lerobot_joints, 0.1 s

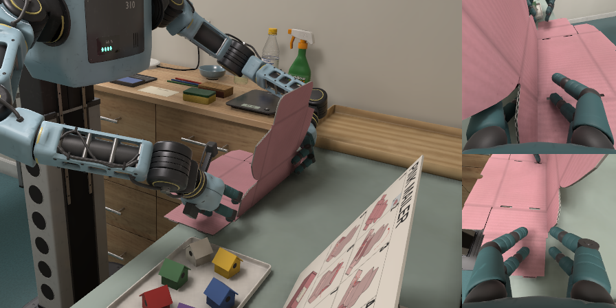R joints 49 52 -66 87 112 -57 11, 493 -134 842, 3 75 -67, 100 3 8, 32, tips 19 -24 131, 19 24 131, -19 24 131, -19 -24 131. L joints 38 45 -49 71 121 -68 -11, 510 166 834, 4 -87 -49, -99 4 -14, 37, tips 19 27 131, 19 -26 131, -19 -27 131, -19 26 131. Torso joints 682. Base. Camera 903 -867 1313, -44 81 -39, 87 49 5
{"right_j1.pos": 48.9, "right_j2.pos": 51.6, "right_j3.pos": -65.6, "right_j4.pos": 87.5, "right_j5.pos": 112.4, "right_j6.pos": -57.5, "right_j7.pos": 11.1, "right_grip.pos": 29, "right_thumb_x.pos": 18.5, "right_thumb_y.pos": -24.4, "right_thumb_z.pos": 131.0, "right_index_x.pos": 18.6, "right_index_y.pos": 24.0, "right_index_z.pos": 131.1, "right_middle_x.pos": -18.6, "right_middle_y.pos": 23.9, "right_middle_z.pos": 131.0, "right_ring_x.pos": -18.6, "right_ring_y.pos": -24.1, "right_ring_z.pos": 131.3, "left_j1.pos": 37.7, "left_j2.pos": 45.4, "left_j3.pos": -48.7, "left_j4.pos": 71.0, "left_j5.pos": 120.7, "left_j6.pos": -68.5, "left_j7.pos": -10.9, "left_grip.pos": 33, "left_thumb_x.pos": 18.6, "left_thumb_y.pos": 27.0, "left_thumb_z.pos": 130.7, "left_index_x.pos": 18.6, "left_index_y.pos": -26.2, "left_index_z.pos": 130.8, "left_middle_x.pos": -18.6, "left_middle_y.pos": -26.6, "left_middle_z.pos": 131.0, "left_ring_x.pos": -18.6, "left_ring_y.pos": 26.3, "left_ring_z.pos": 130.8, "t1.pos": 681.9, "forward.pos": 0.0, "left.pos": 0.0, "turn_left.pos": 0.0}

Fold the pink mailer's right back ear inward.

{"right_j1.pos": 49.5, "right_j2.pos": 49.2, "right_j3.pos": -67.6, "right_j4.pos": 88.6, "right_j5.pos": 110.3, "right_j6.pos": -51.1, "right_j7.pos": 14.3, "right_grip.pos": 29, "right_thumb_x.pos": 18.5, "right_thumb_y.pos": -23.8, "right_thumb_z.pos": 131.6, "right_index_x.pos": 18.6, "right_index_y.pos": 24.3, "right_index_z.pos": 131.2, "right_middle_x.pos": -18.6, "right_middle_y.pos": 24.0, "right_middle_z.pos": 131.2, "right_ring_x.pos": -18.6, "right_ring_y.pos": -24.7, "right_ring_z.pos": 131.4, "left_j1.pos": 36.9, "left_j2.pos": 45.0, "left_j3.pos": -48.7, "left_j4.pos": 70.5, "left_j5.pos": 120.4, "left_j6.pos": -67.7, "left_j7.pos": -12.2, "left_grip.pos": 19, "left_thumb_x.pos": 18.2, "left_thumb_y.pos": 27.8, "left_thumb_z.pos": 131.4, "left_index_x.pos": 18.6, "left_index_y.pos": -19.3, "left_index_z.pos": 129.0, "left_middle_x.pos": -18.6, "left_middle_y.pos": -26.5, "left_middle_z.pos": 130.6, "left_ring_x.pos": -18.6, "left_ring_y.pos": 30.8, "left_ring_z.pos": 132.8, "t1.pos": 681.5, "forward.pos": -0.1, "left.pos": 0.2, "turn_left.pos": 0.0}
